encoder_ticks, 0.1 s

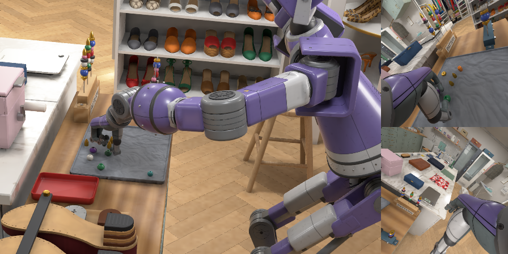R joints 150 58 -68 87 -96 104 -152, 517 -324 421, 0 0 -100, 100 0 0, 96, tips 15 -12 123, 21 106 124, 4 106 125, -13 107 122. L joints 118 50 -101 92 90 -37 -5, 593 160 21, 1 -2 -100, -71 71 -2, 13, tips 17 -27 106, 17 -67 107, 6 -43 73, -10 -40 65. Torso joints 344. Base. Camera 343 1640 879, 2 -89 -46, -99 -7 9
3757,2707,1272,3039,959,3228,313,96,15,-12,123,21,106,124,4,106,125,-13,107,122,3394,2618,894,3091,3075,1624,1995,13,17,-27,106,17,-67,107,6,-43,73,-10,-40,65,344,0,0,2048

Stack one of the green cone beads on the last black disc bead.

3757,2707,1272,3039,959,3228,313,96,15,-12,123,21,106,124,4,106,125,-13,107,122,3383,2616,892,3086,3069,1633,1994,10,17,-30,105,17,-64,106,6,-43,72,-10,-40,64,344,0,0,2048
